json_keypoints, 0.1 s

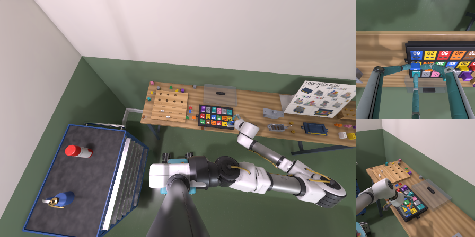R 391 -449 88, 50 -7 -86, 54 80 26, 27, tips 0 -22 199, 18 11 199, -13 8 198. Base. Camera 33 -12 1084, 36 0 -93, -1 -100 -1
{"arm": {"points": [330.7, -441.4, 191.5, 378.5, -468.0, 82.2, 403.8, -430.8, 94.0], "thumb": [0.0, -22.5, 199.1], "index": [18.0, 11.3, 199.1], "middle": [-13.1, 8.0, 198.4]}, "base": [0.0, 0.0, 0.000]}

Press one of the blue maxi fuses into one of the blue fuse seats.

{"arm": {"points": [332.2, -441.5, 191.4, 383.9, -462.1, 84.0, 401.1, -436.8, 92.1], "thumb": [0.0, -18.9, 198.1], "index": [14.5, 6.0, 197.5], "middle": [-13.7, 7.9, 198.3]}, "base": [0.0, 0.2, 0.000]}
